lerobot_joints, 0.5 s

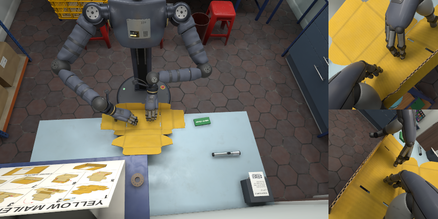R joints 50 41 -66 93 85 -56 -50, 509 -110 15, 10 2 -99, 6 100 2, 96, tips 15 -12 122, 21 105 124, 4 109 125, -12 107 122, -28 104 102. L joints 50 29 -79 116 19 -86 70, 462 36 29, 1 5 -100, -98 19 0, 96, tips 15 18 120, 21 -106 124, 4 -106 125, -13 -107 122, -28 -104 102. Torso joints 690. Base. Camera 984 15 1071, -45 9 -89, 9 99 6
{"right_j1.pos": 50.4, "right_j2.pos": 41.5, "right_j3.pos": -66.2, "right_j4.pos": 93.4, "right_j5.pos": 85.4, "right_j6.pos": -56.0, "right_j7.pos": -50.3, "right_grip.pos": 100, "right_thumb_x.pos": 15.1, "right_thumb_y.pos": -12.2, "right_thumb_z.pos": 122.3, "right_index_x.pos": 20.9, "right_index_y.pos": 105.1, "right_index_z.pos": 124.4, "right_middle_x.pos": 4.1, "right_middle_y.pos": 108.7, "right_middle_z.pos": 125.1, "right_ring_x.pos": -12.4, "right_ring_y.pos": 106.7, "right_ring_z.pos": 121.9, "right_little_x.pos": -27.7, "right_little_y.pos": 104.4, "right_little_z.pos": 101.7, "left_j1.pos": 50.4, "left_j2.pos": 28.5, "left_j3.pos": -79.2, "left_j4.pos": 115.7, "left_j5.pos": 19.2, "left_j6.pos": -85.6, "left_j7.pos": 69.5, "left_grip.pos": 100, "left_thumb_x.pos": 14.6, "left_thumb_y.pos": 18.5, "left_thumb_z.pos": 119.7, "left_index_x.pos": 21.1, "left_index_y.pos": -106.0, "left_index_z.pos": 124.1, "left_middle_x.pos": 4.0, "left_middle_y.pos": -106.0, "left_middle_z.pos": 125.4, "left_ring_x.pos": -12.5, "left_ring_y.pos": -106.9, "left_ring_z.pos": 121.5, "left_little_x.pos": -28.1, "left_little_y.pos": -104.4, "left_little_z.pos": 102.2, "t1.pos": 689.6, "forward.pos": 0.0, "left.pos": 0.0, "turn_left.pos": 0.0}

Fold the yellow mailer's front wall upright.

{"right_j1.pos": 49.7, "right_j2.pos": 40.9, "right_j3.pos": -66.6, "right_j4.pos": 91.9, "right_j5.pos": 85.9, "right_j6.pos": -55.9, "right_j7.pos": -51.7, "right_grip.pos": 93, "right_thumb_x.pos": 15.9, "right_thumb_y.pos": -7.8, "right_thumb_z.pos": 123.2, "right_index_x.pos": 21.0, "right_index_y.pos": 105.7, "right_index_z.pos": 124.7, "right_middle_x.pos": 6.1, "right_middle_y.pos": 99.6, "right_middle_z.pos": 126.1, "right_ring_x.pos": -12.3, "right_ring_y.pos": 106.4, "right_ring_z.pos": 121.7, "right_little_x.pos": -27.7, "right_little_y.pos": 104.4, "right_little_z.pos": 101.7, "left_j1.pos": 50.0, "left_j2.pos": 29.2, "left_j3.pos": -79.6, "left_j4.pos": 113.1, "left_j5.pos": 19.2, "left_j6.pos": -81.8, "left_j7.pos": 67.6, "left_grip.pos": 100, "left_thumb_x.pos": 13.3, "left_thumb_y.pos": 16.9, "left_thumb_z.pos": 120.2, "left_index_x.pos": 21.1, "left_index_y.pos": -105.7, "left_index_z.pos": 124.2, "left_middle_x.pos": 3.9, "left_middle_y.pos": -106.0, "left_middle_z.pos": 125.4, "left_ring_x.pos": -12.5, "left_ring_y.pos": -106.9, "left_ring_z.pos": 121.5, "left_little_x.pos": -28.1, "left_little_y.pos": -104.4, "left_little_z.pos": 102.2, "t1.pos": 688.7, "forward.pos": 0.0, "left.pos": 0.0, "turn_left.pos": 0.0}
